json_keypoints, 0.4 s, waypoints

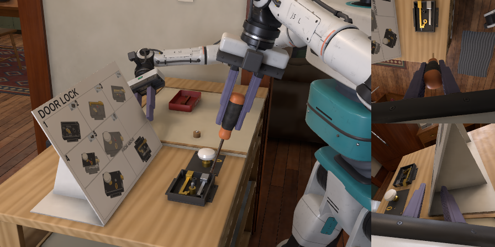R 560 -294 97, 13 87 -48, 77 -39 -50, 36. L 425 131 266, 23 -7 -97, -93 29 -24, 29. Base. Camera 674 896 610, -18 -90 -40, -98 19 2
{"right": {"points": [544.7, -397.6, 155.0, 538.4, -282.6, 111.1, 581.5, -304.5, 83.2]}, "left": {"points": [396.6, 138.8, 382.0, 402.1, 137.6, 259.7, 447.3, 123.6, 271.6]}, "base": [0.0, 0.0, 0.000]}

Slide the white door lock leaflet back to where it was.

{"right": {"points": [531.8, -443.6, 181.8, 525.5, -328.7, 137.9, 568.5, -350.5, 110.0]}, "left": {"points": [396.4, 138.8, 382.3, 414.7, 133.6, 263.3, 434.5, 127.5, 268.6]}}
